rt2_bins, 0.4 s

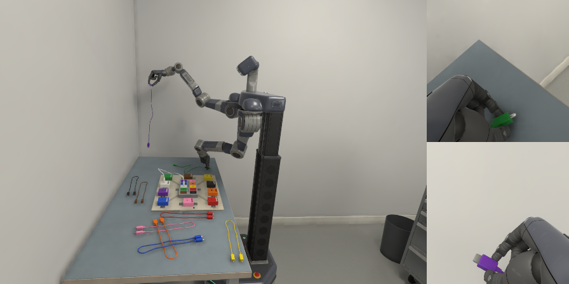R 676 -436 1418, 49 13 -86, 86 8 50, 6, tips 16 31 125, 16 59 126, 6 44 65, -10 42 58, -21 41 53. L 240 -288 817, -13 3 -99, 25 97 0, 4, tips 15 -34 125, 16 -61 125, 6 -45 63, -10 -43 56, -22 -41 51. Base. Camera 397 1345 1485, -11 -96 -27, -99 10 5

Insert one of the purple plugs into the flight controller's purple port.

0 128 128 128 128 128 128 255 128 128 128 128 128 128 128 128 128 128 128 128 128 128 128 128 128 128 128 128 128 219 128 134 128 127 124 128 128 128 133 128 130 133 128 130 132 128 128 128
